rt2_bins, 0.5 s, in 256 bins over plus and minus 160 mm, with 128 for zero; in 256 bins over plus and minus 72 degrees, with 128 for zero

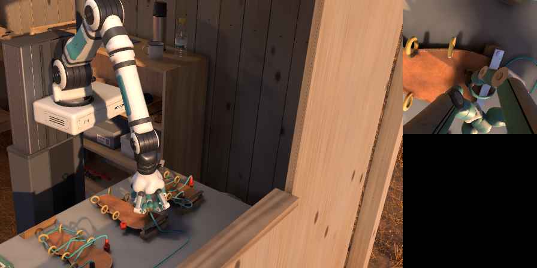R 520 -145 70, 3 9 -100, 71 -70 -4, 37, tips 0 26 109, 17 -6 147, 16 22 108, -16 21 108, -17 -6 147. Base. Camera 1294 -1226 975, -44 79 -43, 86 51 7

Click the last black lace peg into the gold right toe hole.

0 129 124 127 145 129 128 195 128 128 128 128 128 128 128 128 128 128 128 128 128 128 128 128 128 128
